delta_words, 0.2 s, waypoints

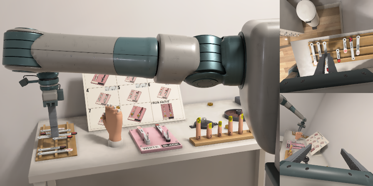R 517 156 1238, -90 7 44, 38 -40 84, 128. L -325 434 1115, 0 100 0, -23 0 97, 11. Camera 498, -1 26 97, 100 4 0

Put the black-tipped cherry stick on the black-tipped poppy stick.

R right 0 tipaway 0 L right 41 up 94 away 5 ccw 18 close 11
